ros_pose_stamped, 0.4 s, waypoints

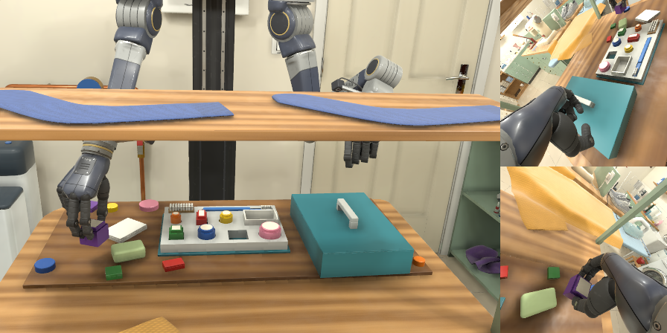R 617 -260 91, 0 0 -100, 93 -37 0, 35, tips 15 20 124, 24 70 125, 6 70 125, -10 40 59, -21 40 53. L 455 309 151, 0 0 -100, -82 58 0, 11, tips 18 -28 107, 17 -66 108, 6 -44 74, -10 -40 66, -21 -39 60. Base. Camera 1468 -67 541, -93 12 -35, 11 99 4
right_pose: {position: {x: 0.6169, y: -0.2603, z: 0.0913}, orientation: {x: -0.828, y: -0.561, z: -0.002, w: 0.001}}
right_gripper: {position: 0.0350}
right_thumb: {thumb_x: 0.0152, thumb_y: 0.0203, thumb_z: 0.1242}
right_index: {index_x: 0.0239, index_y: 0.0704, index_z: 0.1252}
right_middle: {middle_x: 0.0060, middle_y: 0.0702, middle_z: 0.1254}
right_ring: {ring_x: -0.0095, ring_y: 0.0399, ring_z: 0.0589}
right_little: {little_x: -0.0210, little_y: 0.0398, little_z: 0.0530}
left_pose: {position: {x: 0.4547, y: 0.3090, z: 0.1513}, orientation: {x: -0.461, y: 0.888, z: 0.001, w: 0.000}}
left_gripper: {position: 0.0113}
left_thumb: {thumb_x: 0.0177, thumb_y: -0.0283, thumb_z: 0.1066}
left_index: {index_x: 0.0174, index_y: -0.0658, index_z: 0.1077}
left_middle: {middle_x: 0.0064, middle_y: -0.0436, middle_z: 0.0741}
left_ring: {ring_x: -0.0097, ring_y: -0.0403, ring_z: 0.0661}
left_little: {little_x: -0.0210, little_y: -0.0388, little_z: 0.0598}
base: {forward: 0.0000, left: 0.0000, turn_left: 0.000}

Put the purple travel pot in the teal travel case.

right_pose: {position: {x: 0.5992, y: -0.1710, z: 0.1066}, orientation: {x: -0.794, y: -0.607, z: 0.003, w: 0.002}}
right_gripper: {position: 0.0195}
right_thumb: {thumb_x: 0.0162, thumb_y: 0.0323, thumb_z: 0.1222}
right_index: {index_x: 0.0228, index_y: 0.0654, index_z: 0.1242}
right_middle: {middle_x: 0.0060, middle_y: 0.0634, middle_z: 0.1236}
right_ring: {ring_x: -0.0105, ring_y: 0.0417, ring_z: 0.0564}
right_little: {little_x: -0.0210, little_y: 0.0408, little_z: 0.0510}
left_pose: {position: {x: 0.4545, y: 0.3100, z: 0.1518}, orientation: {x: -0.462, y: 0.887, z: -0.001, w: -0.002}}
left_gripper: {position: 0.0117}
left_thumb: {thumb_x: 0.0178, thumb_y: -0.0283, thumb_z: 0.1066}
left_index: {index_x: 0.0172, index_y: -0.0654, index_z: 0.1076}
left_middle: {middle_x: 0.0064, middle_y: -0.0438, middle_z: 0.0741}
left_ring: {ring_x: -0.0098, ring_y: -0.0405, ring_z: 0.0654}
left_little: {little_x: -0.0207, little_y: -0.0387, little_z: 0.0597}
base: {forward: 0.0005, left: 0.0005, turn_left: 0.000}
